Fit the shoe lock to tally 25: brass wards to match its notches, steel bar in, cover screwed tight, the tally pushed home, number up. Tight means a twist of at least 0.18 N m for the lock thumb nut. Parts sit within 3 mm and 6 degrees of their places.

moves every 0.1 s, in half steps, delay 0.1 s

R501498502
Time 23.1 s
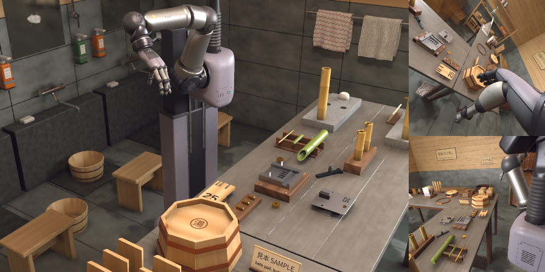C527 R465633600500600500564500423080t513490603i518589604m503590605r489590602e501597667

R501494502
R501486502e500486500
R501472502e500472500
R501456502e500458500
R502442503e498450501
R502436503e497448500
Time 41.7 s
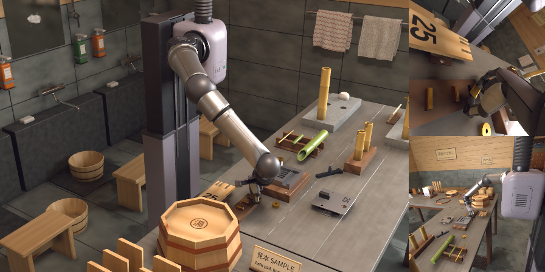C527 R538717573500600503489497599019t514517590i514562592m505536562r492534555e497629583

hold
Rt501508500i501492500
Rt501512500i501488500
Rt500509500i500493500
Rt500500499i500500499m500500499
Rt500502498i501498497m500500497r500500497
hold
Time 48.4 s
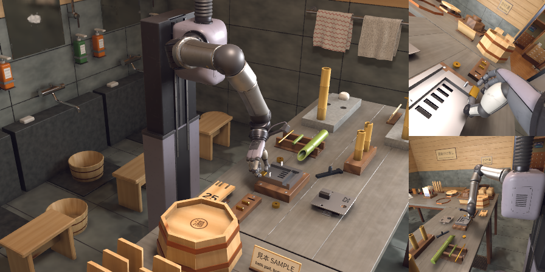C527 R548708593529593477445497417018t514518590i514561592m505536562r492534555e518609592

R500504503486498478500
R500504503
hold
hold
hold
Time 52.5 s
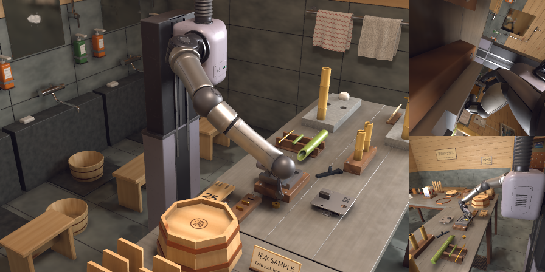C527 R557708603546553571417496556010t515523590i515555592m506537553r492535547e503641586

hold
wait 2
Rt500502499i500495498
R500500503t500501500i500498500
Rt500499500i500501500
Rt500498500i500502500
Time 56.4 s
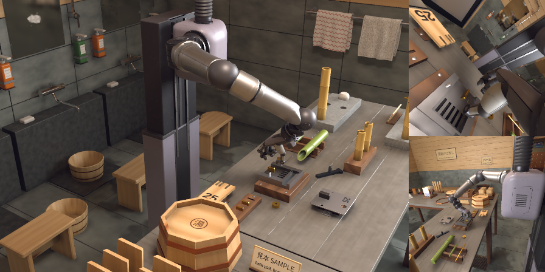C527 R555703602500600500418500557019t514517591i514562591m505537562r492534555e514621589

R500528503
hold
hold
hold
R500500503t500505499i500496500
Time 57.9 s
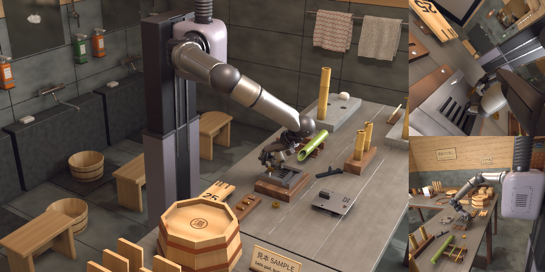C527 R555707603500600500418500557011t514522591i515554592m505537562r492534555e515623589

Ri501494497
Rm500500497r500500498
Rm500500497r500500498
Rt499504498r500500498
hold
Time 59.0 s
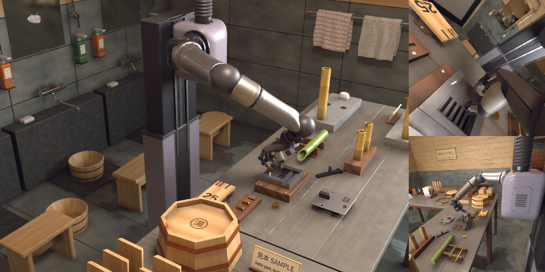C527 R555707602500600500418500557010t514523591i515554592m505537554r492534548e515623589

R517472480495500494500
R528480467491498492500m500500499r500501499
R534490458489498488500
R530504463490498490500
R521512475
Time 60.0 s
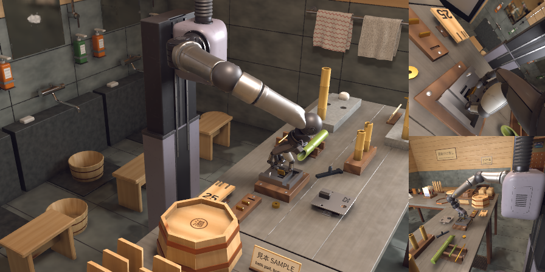C527 R562705593508599493418511556011t514523591i515554592m505538552r492536547e517622590

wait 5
R501502504
R501506504500498500500
R500510503
R500510503
R500508503
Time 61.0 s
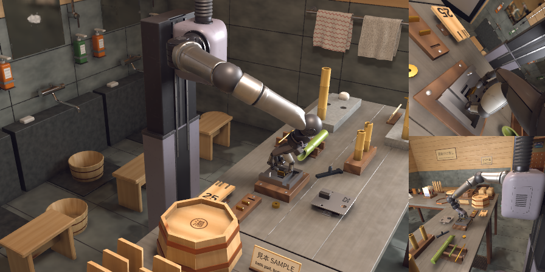C527 R562706594508599494418511556011t514523591i515554592m505538552r492536547e517623590

R498504504
R498502504
R498502504
R500502503504500505500
R501502502507500510500
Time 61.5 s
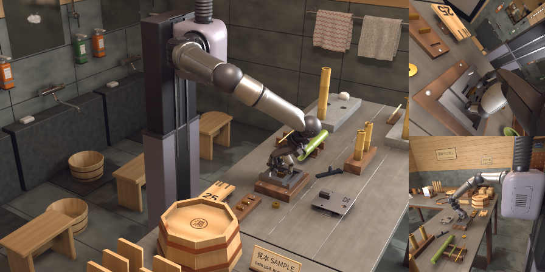C527 R562707594508600494417510556011t514523591i515554592m505538552r492536547e518623590

R503504500508500514500
R503504500508500514500
hold
hold
hold
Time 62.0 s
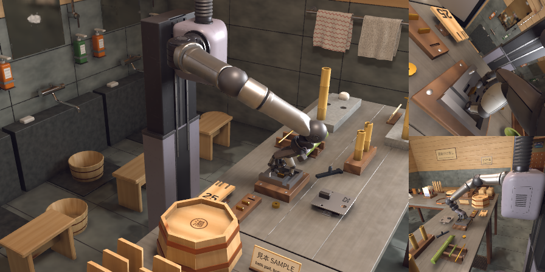C527 R562708594500600499417501556011t514523591i515554592m505538552r492536547e521627593

hold
Ri501495498
Rt500501499i501498499
Rt500499500i500501500
Rt500497500i500502500
Rt499496500i499504500
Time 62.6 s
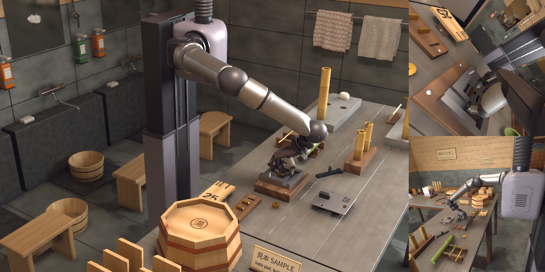C527 R562708594500600499417501556011t514522590i515555592m505538552r492536547e521627593

Rt499495500i499504500
hold
hold
Ri500501500
hold
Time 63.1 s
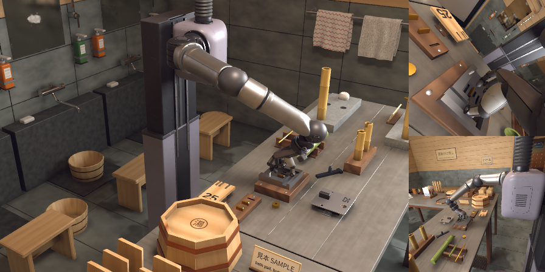C527 R562708594500600499417501556019t513517590i514559592m505538552r492536547e521627593

hold
R500486503t500499500i499502500m500500502r500499502
R497472500i500502500m500500505r500499504
R486458488t501500500r500500505
R469452471m500500505r500500505
R440456445m500500505r500499505
R415466421501500502500t500501500
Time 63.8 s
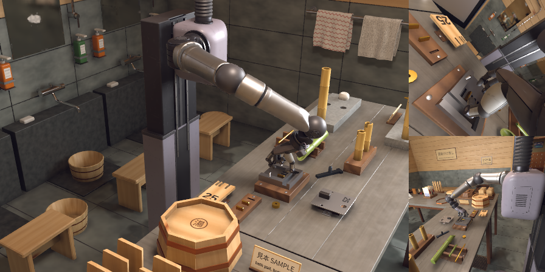C527 R560703591500600499417501556020t514516590i514561592m505537558r492535551e518623591

R397482404m500499503
R392496398r500500501
R396514403
R411528417500502500500
R436538443
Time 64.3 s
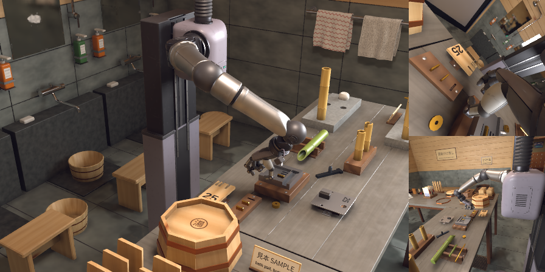C527 R538700570500600500417500556019t514517590i514561592m505536562r492534555e500620583

R461538467500500500500
R481526484
R494514495
hold
hold
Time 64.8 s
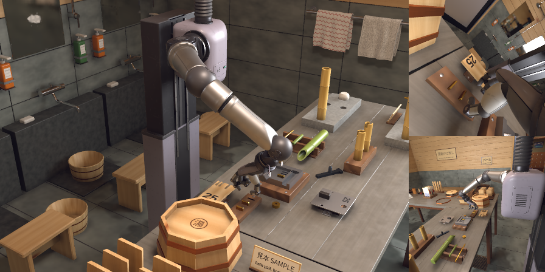C527 R531706564500600500417500556019t514517590i514561592m505536562r492534555e498623582

hold
R500510503
R501522502
R501532502
R501534502
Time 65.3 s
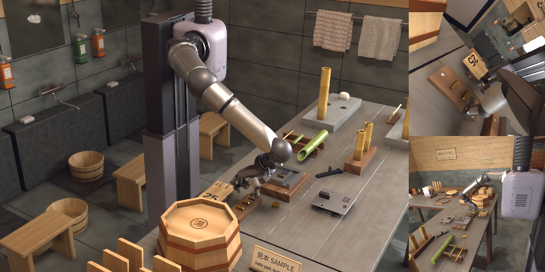C527 R531710564500600500417500556019t514517590i514561592m505536562r492534555e499625583

R500532503
R500528503
hold
R500508503
hold
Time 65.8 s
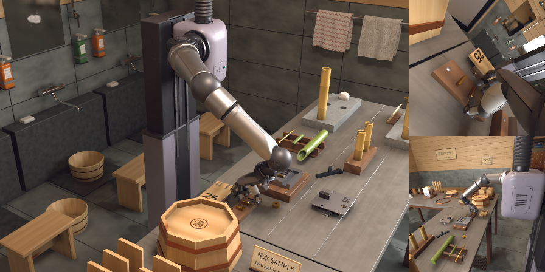C527 R531715564500600500417500556019t514517590i514561592m505536562r492534555e501628584

Rt500504500i500496500
Rt501511500i501489500
Rt500502499i500497499
Rt501500500i500498500
Rt500497499i500498499
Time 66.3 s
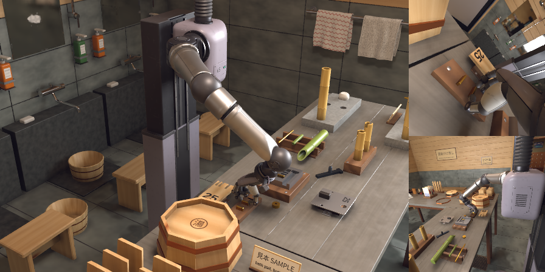C527 R531715564500600500417500556012t514522590i514556591m505536562r492534555e501628584

Rt500501500i501495499m500500499r500500499
Rt500504498i501493497m500500497r500500497
Rt500504500i500496500m500500501r500500501
Rt500501500i500499500m500500501r500500501
Rt500503499i501496499m500501500r499500500
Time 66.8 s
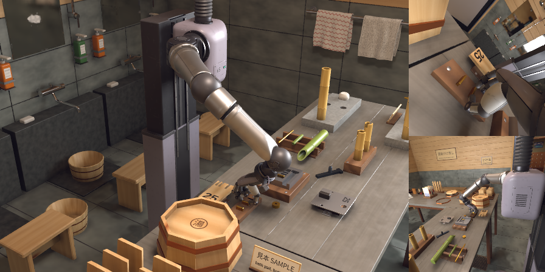C527 R531715564500600500417500556010t514522591i515554592m505536562r492534555e501628584

Rt500506498i501493497m500500497r500500497
hold
Rm500500497
Rm500500497r500500498
Rr500500498
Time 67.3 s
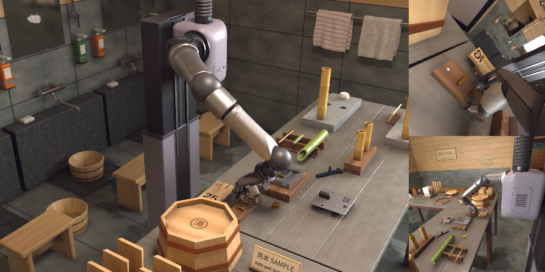C527 R531715564500600500417500556010t514522591i515554592m505536558r492534552e501628584

hold
Rm500500497r500500498
hold
hold
R500486503t500505497m500501498r500501498
R501472502
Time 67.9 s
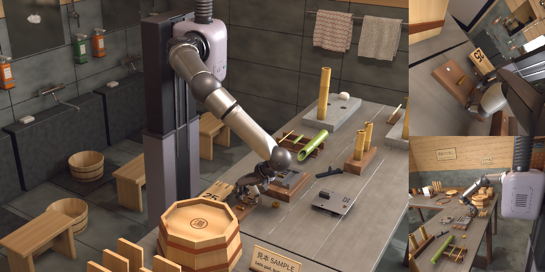C527 R531715564500600500417500556010t514522591i515554592m505537554r492534549e501628583

R507450510
R517434520499500498500
R539426543498500497500r500501499
R562426566496500495500t500504498i501494497
R583440588495500494500t500502499i501496498e522474506
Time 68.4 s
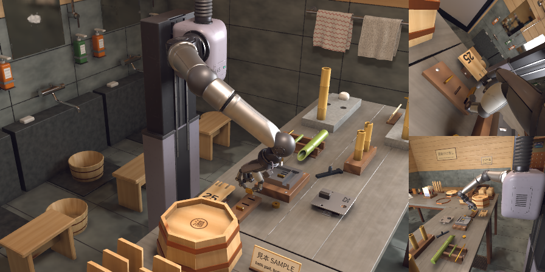C527 R535704568501600499417502556011t514522591i515554592m505537553r492535547e499622582

R595456602495500494500t500501499m500500502r500500501e542484514
R602476608495500494500r500500502
R602494608495500494500m500500502
R594514600495500494500
R577530585t500502498
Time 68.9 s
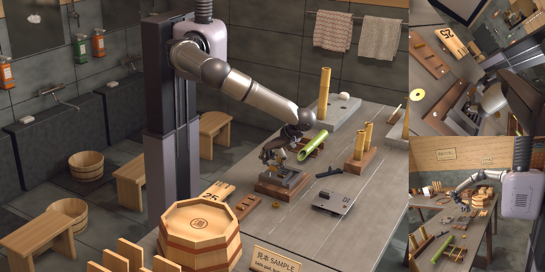C527 R556697589506600495417508556011t514522591i515554592m505537555r492536548e508618586

R554538560498500497500t500503498
R532538536
R513526518i501495497m500500499r500500499
R503514508
R500502503499500498500
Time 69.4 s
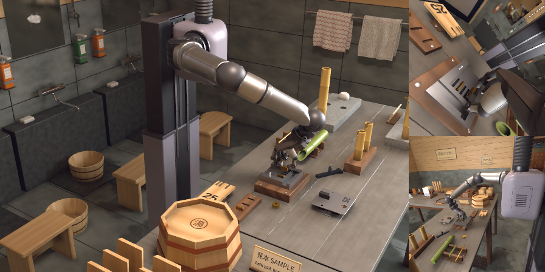C527 R566704598507600494418510556011t515522591i515554592m505537554r492536548e520623592

Rm500500499
hold
Rr500500499
R500502503500502500500t500503498i501494498
R501506502500504497500
R501510502t500504498
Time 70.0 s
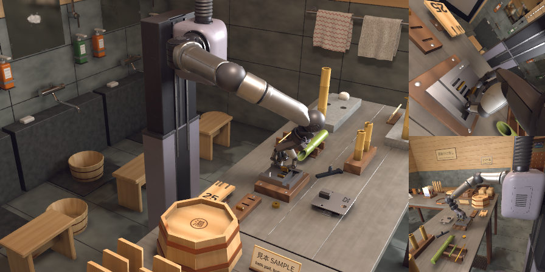C527 R566705598508599493418510556011t515522591i515554592m505537553r492536547e520623592

R500510503
R500510503
R498506504
R498504504i501493497
hold
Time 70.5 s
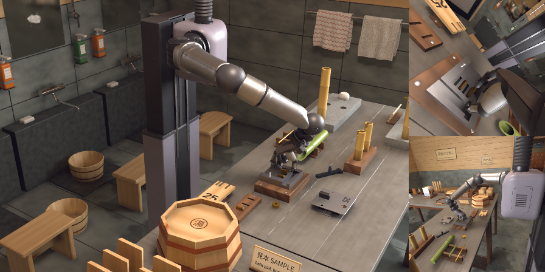C527 R566707598509599493419511557011t515522591i515554592m505537553r492536547e519624592

R498502501501500504500
R500502500504500509500t500505497
R503504500507500512500
R503504500510500513500
R504502502508500511500
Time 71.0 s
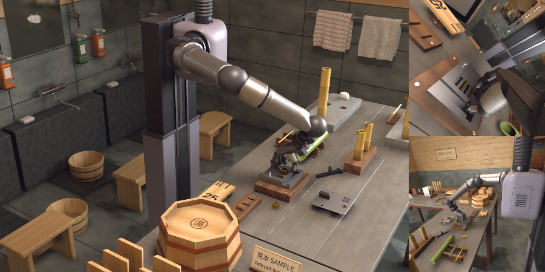C527 R566708598503600497418504558011t515522591i515554592m505537553r492536547e522627594

hold
hold
hold
hold
Rt499503498i500495497
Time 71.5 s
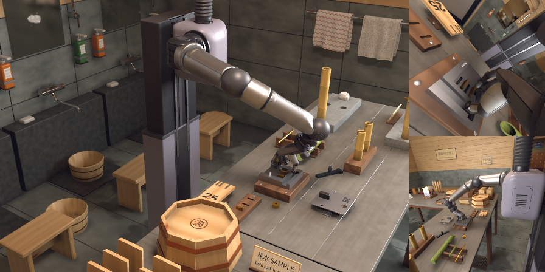C527 R566708598500600499418500558010t515523591i515554592m505537553r492536547e524628595

Rt500501499i500498499
Rt500499500i500501500
Rt500497500i501502500
Rt499496500i500504500
Rt500495500i500505500
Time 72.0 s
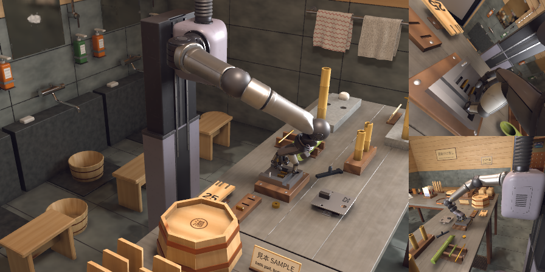C527 R566708598500600499418500558013t515521590i515556592m505537553r492536547e524628595

Rt499496500
Rt500497500
hold
hold
hold
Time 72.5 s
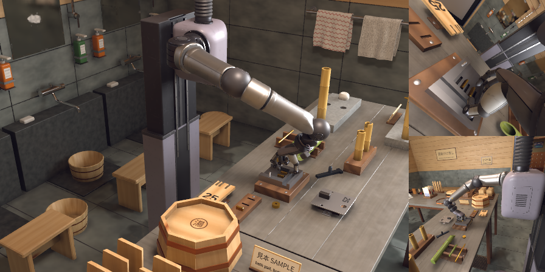C527 R566708598500600499418500558020t514516590i515560592m505537553r492536547e524628595

R498486501i499502500m500499504r500499504
R496472498t499500500m500499506
R484462485t499501500m500499506r500500505
R466462468m500500505r500499505
R442466441r500499504
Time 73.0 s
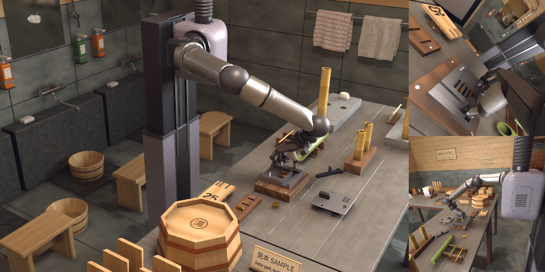C527 R564703596500600499418501558019t514517590i514562592m505536560r492535552e521625592

R419474418m500500502r500499503
R404484400
R395492391500498500500m500500501
R392500388
R394506390
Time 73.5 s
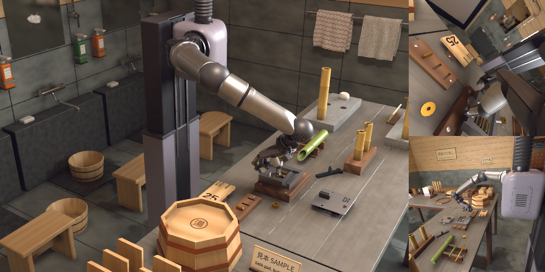C527 R544700575501600500418501557019t514517590i514562592m505536562r492534555e504621584

R402514398
R415520411
R436526438
R460528460500498500500
R481520481
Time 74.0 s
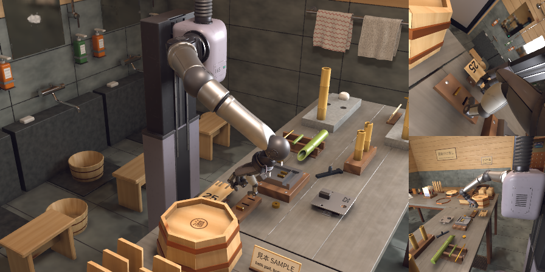C527 R528704558500600500418500557019t514517590i514562592m505536562r492534555e496623582

R492510493
hold
hold
hold
R500512503
R500524503
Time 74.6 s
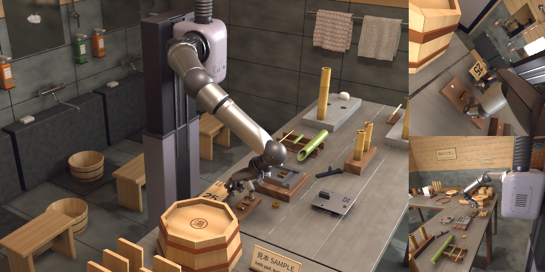C527 R526707556500600500417500556019t514517590i514562592m505536562r492534555e496625582

R500534503
R501534502
R500532503
R500526503
R498518501
